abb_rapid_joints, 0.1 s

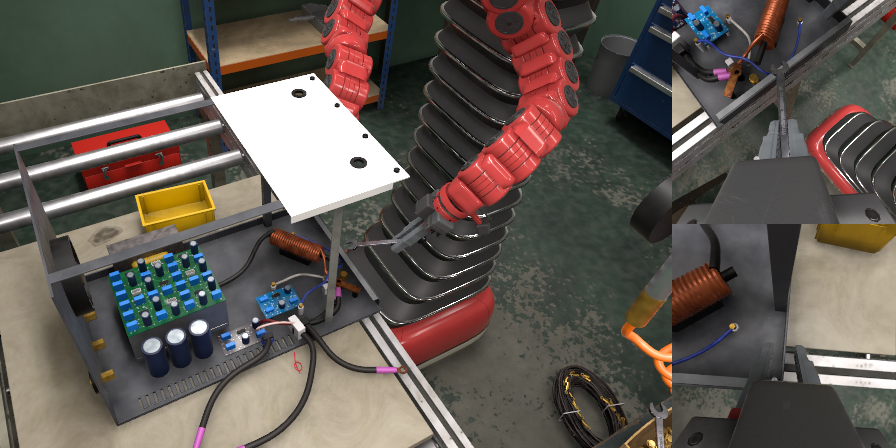R joints -66 0 16 22 9 -26 67, 467 62 43, 42 0 -91, 0 -100 0, 26. L joints 48 -5 23 28 75 -27 -66, 345 292 97, 41 -34 -85, -57 -82 5, 9. Torso joints 870. Camera 856 863 916, -37 -59 -72, -87 48 6
T_ROB_R: MoveAbsJ [-66.2,0.3,16.1,21.9,9.4,-26.2,67.4], vmax, fine, tool0;
T_ROB_R: g_MoveTo 25.8;
T_ROB_L: MoveAbsJ [47.6,-4.8,23.3,28.5,75.1,-27.2,-66.2], vmax, fine, tool0;
T_ROB_L: g_MoveTo 9.3;
Set_torso [870.2];

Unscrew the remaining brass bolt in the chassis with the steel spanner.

T_ROB_R: MoveAbsJ [-66.2,0.3,16.2,21.9,9.5,-26.2,67.3], vmax, fine, tool0;
T_ROB_R: g_MoveTo 0.0;
T_ROB_L: MoveAbsJ [47.7,-4.8,23.3,28.5,75.1,-27.2,-66.2], vmax, fine, tool0;
T_ROB_L: g_MoveTo 0.0;
